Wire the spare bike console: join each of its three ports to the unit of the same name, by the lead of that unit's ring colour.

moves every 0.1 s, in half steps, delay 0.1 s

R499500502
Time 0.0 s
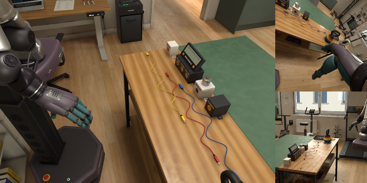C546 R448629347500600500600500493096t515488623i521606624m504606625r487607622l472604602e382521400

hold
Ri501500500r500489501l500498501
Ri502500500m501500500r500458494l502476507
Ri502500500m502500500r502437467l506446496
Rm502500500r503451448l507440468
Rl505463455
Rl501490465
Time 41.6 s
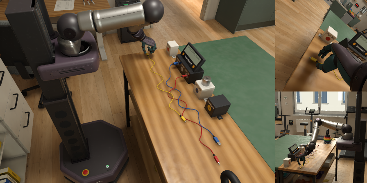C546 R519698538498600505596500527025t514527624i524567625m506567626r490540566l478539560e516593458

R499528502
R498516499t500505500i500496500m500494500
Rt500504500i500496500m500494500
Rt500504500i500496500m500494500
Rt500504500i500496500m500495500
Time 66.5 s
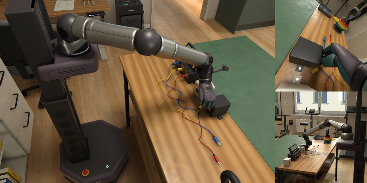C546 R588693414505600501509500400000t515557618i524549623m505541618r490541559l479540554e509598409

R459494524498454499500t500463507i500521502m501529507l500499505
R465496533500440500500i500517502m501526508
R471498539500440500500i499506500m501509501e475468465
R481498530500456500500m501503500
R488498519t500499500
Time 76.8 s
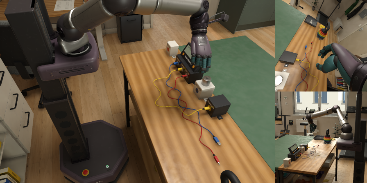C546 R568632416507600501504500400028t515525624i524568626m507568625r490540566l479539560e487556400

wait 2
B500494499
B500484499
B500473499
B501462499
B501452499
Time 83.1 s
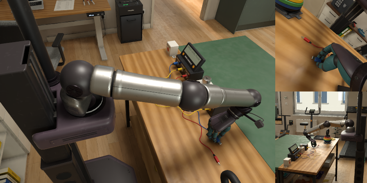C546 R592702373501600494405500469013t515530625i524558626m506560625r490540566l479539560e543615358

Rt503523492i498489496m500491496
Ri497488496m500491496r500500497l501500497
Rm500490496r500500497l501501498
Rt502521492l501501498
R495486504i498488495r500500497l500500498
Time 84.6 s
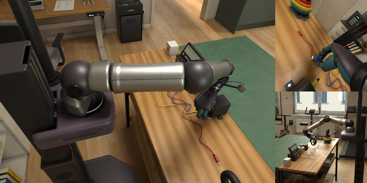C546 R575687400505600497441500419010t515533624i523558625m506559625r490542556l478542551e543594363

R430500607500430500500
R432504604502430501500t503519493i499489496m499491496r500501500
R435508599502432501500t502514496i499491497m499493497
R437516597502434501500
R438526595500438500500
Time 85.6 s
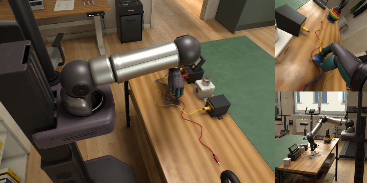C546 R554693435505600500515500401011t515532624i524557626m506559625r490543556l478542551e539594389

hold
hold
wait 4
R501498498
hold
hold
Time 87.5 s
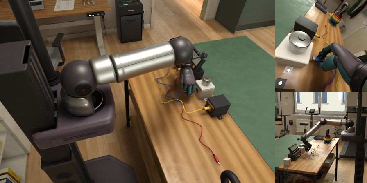C546 R573694441507600495507495400011t515532624i524557626m506559625r490543556l478542551e537601398

R521498504
R517498503
R513498501
R509498501
Rt504516495m500492496
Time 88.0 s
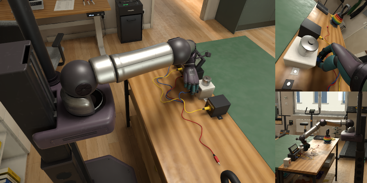C546 R576694442507600495507495400010t514533624i524557625m506560625r490543556l478542551e536603400

Rt505519494i498491497m499491496
Rt505521493i498489496m499490495
Rt505522492m499489495
hold
R503498499t507532485i497483493m500484492
R506498502498502499500t509542476i495477489m499479488
R510496504497504498500t509542475i495476488m499478487
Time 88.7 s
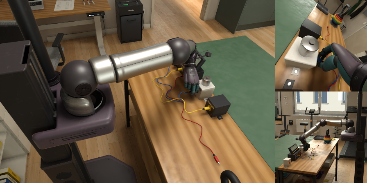C546 R577694442507600495507495400009t514534623i525557626m507560625r490543556l478542551e536604401

R515496507495506497500t508543475i493476488m497477487
R516496508495506497500i494475488m497476486
R521496508495506497500
R524498510498504496500
R526498512498504496500t509542475m498476487
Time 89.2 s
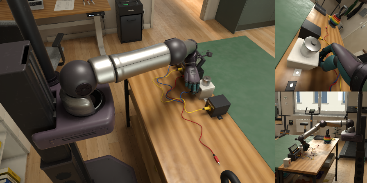C546 R578694443507599490502490400009t512536623i524558626m506561625r490543556l478542551e533608406

R524496510
hold
hold
hold
Rt512539477
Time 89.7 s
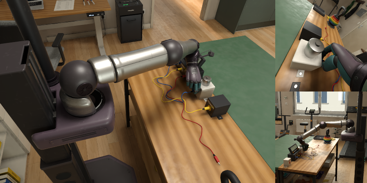C546 R580694443507599489501489401007t508538622i523558626m508563626r490543556l478542551e532610408

hold
R508496505
R501498498
R494498494t510531485i496480491m497480490
R493498493t503511497i499493498m499493498
Rt500499500i501501500m501501500
Rt501498500i502503500m501503500
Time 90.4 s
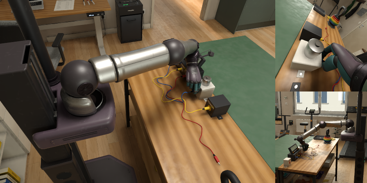C546 R580694443508599490501490401011t508535623i523560626m508564627r490543556l478542551e533608406

R495500497t500496499i501505499m501505499
Rt503491501i500511499m500509499r500498503l501498502
Rt506490501i501508499m499505499l501497503
Rt506494502i500504500m499501500r500498507l500499504
Rm499498500r500500505l500499503
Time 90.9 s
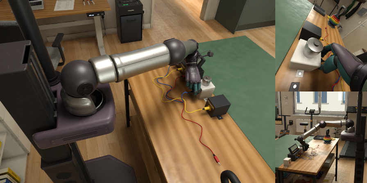C546 R579694443508599490501490401029t513525624i523569625m507571625r490541560l479539554e533607406

Rm499498500r500500503
Rr500500502l500500502
Rt501500500r500500502l500500502
hold
Rr500500502l501500502
hold
Rr500499501
Rl500500501
R495484490t501505499i500498499m500497499
R488460478500502500500t502517496i499492498m500492497r500500498l500500499
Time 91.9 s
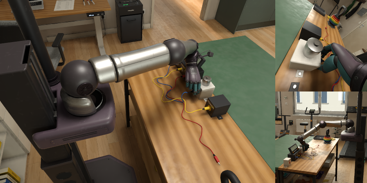C546 R579694443508599490501490401028t515525624i523569625m506569625r490540566l479539559e533607406

R481446451503514499500t503529490i499486496m500486495r500500497l501500497
R482450413503532499500t504532486i498484495m499485494r500500497
R487466381504548500500t499488503i501506502m500506503r500500502l500500502
R497480366504556500500r500500502l500500502
R506488359504560500500e529488379
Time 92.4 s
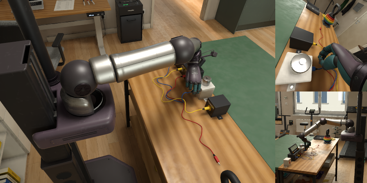C546 R577686429507599490484492402004t516541620i523561624m506560623r490540565l479539558e540597389

R514494353506562499500r500500501l500500501
R520496347506564499500
R524498342506566499500
R525498341506566499500
R525498341506566499500
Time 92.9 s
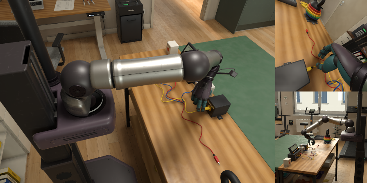C546 R580685399504600492443495418024t515527624i523566625m506566625r490540566l479539560e543596363

R524500345505564496500
R522504356505564496500
R518510367504558498500
R514516372504552498500
R510520383502544497500
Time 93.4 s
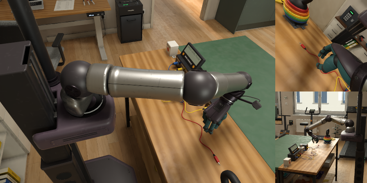C546 R585686369503600494413499450024t515527624i523566625m506566625r490540566l479539560e541597343

R507522403502536497500
R502518433501526498500
R502510463
hold
R498500496
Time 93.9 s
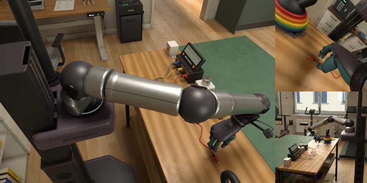C546 R587690353503600494405501469024t515527624i523566625m506566625r490540566l479539560e539600336

hold
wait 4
R496498502
hold
hold
hold
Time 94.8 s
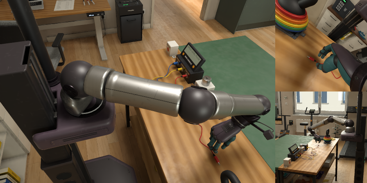C546 R587690354503600494405501469024t515527624i523566625m506566625r490540566l479539560e539600336

R496516491500502500500
R496534483
R495552478
R496554481500502500500
R496548488
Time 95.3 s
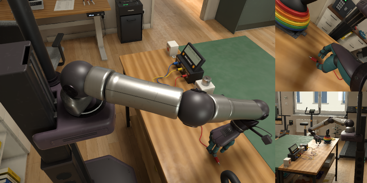C546 R586697350502600494404501471024t515527624i523566625m506566625r490540566l479539560e539605335

R496538495t500504500i500496500m500495500
R497524498
R497514501t500504500i500495500m500495500
R498506499t500503500i500495500m500495500
Rt500503500i500495500m500495500
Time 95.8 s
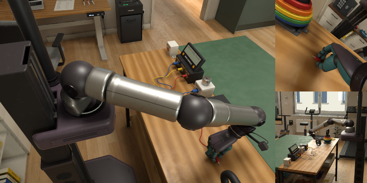C546 R586702350502600494404501471012t515532624i524560625m506559625r490540566l479539560e539608336

Rt500503500i500495500m500495500
Rt500503500i500495500m500495500
Rt500501500i500499500m500499500
Rt501509497i499496498m500497498r500500498l500500499
Rt502518494i498493497m500493496r500500497l501500497
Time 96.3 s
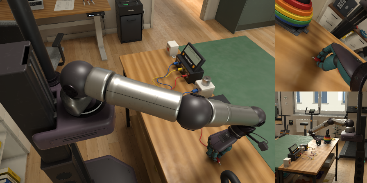C546 R586702350502600494404501471008t515533624i524557626m506557625r490540566l479539560e539608336

Rt502522492i498490496m499490495
Ri498490496r500500497l501501497
Ri498489496m499490496r500500497l501500497
R496486502r500500497l500500498
R497460505r500500497l500500498
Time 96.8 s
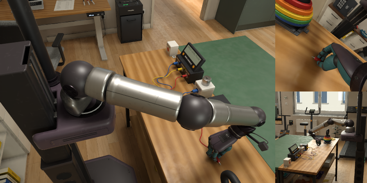C546 R586702350502600494404501471005t515535624i523556625m505555625r491540561l479539555e539608336

R495444508500488500500t502517493i498490496m500492496r500500497l500500498
R494444513500468500500t501514495i499492497m500494497l500501498
R491454518500450500500r499501498l500501498
R491464525500438500500
R490466527499434502500l500501499
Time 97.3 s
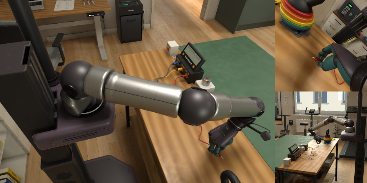C546 R585692353504600495413501450006t515535624i524556625m506556625r490540557l479540552e538599335

R489468529499434502500r500501499l500501499
R490470527500438500500
R490472524500442500500t502515495i498492497m500493497r500502499l500501499
R492476521500450500500
R492480516500460500500t502514495
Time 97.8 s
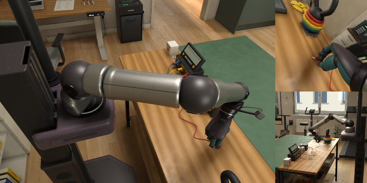C546 R584686358505600497444500417006t515535624i524556625m506556625r490542556l478542551e537589336

R494486513500472500500
R496490507500484500500
hold
hold
hold
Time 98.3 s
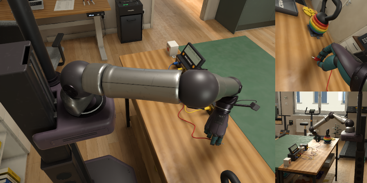C546 R583685360505600497453500412006t515535624i524556625m506556625r490543556l478542551e537586336

hold
B500504500
B500510500
B500518500
B500526500
B500534500
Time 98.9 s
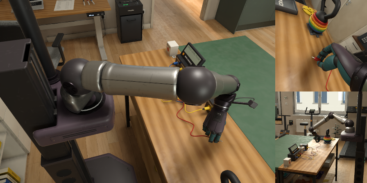C546 R581685366505600498453500412006t515535624i524556625m506556625r490543556l478542551e535586343

B500540500
B500546501
B500551501
B500557501
B500561500
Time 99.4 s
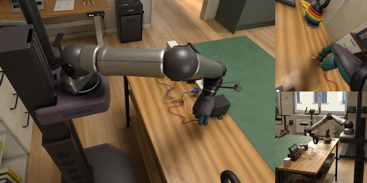C546 R574685390505600498453500412006t515535624i524556625m506556625r490543556l478542551e528586367

B500565500
B500568500
B500571501
B500573501
B500575501
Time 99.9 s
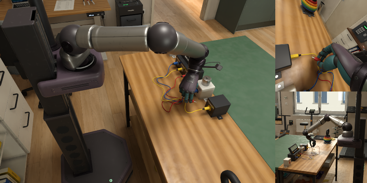C546 R564685425505600497453500412006t515535624i524556625m506556625r490543556l478542551e518586402

B500575500
B500574500
B500572501
B500570501
B500567501
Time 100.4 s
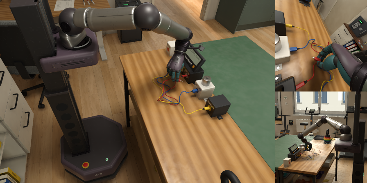C546 R553685463505600497453500412006t515535624i524556625m506556625r490543556l478542551e507586439

B500564500
B500560500
B500555500
B500549501
B500543501
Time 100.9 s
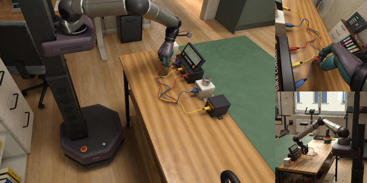C546 R543685495505600497453500412006t515535624i524556625m506556625r490543556l478542551e498586469

B500537500
B500530500
B500523500
B500516500
B500508500
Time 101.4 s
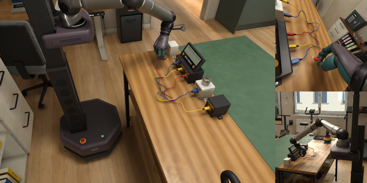C546 R540685507505600497453500412006t515535624i524556625m506556625r490543556l478542551e494586483

hold
hold
hold
hold
hold
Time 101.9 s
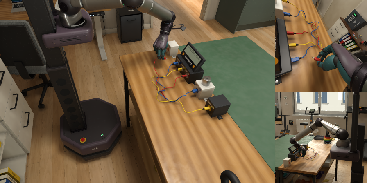C546 R540685507505600497453500412006t515535624i524556625m506556625r490543556l478542551e494586484

R487500520500488500500
R474502541500476500500
R459504569500460500500
R451506585500448500500
R448512590500442500500
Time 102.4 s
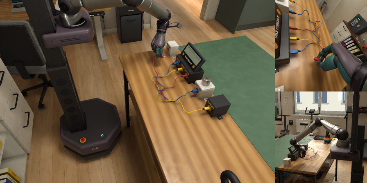C546 R535686516506600498470500405006t515535624i524556625m506556625r490543556l478542551e494584487

R450516587500440500500t502516495m500492496
R451524582500444500500t502518494i498490497m500491496
R453532579502450501500t502515495i498492497m500492496
R460534567501460503500e513520539
R469532549502470501500
